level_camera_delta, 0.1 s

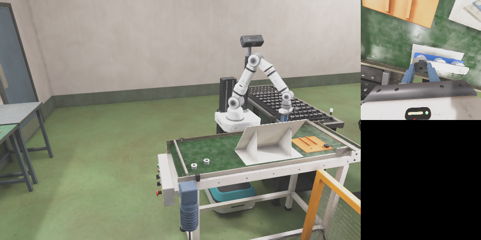R 799 827 1744, 0 100 0, -84 0 -54, 32. Base. Camera 932, -1 41 91, 100 3 0

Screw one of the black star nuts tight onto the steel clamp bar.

R500500500500534500496 B500500500
